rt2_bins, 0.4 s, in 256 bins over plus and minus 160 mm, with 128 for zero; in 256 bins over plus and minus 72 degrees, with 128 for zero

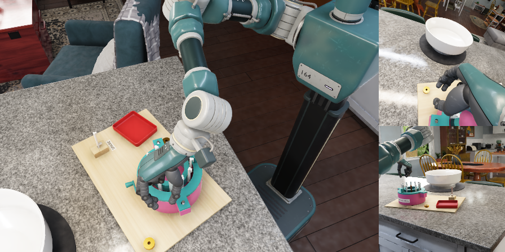R 661 27 167, 14 27 -95, 85 -53 -2, 22, tips 15 27 124, 24 63 125, 6 64 125, -10 40 66, -21 39 59. Base. Camera 785 282 721, -41 -52 -75, -78 62 -1

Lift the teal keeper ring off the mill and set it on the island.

0 102 121 146 138 121 102 212 128 129 128 128 127 128 128 127 128 128 127 128 128 129 128 128 128 128
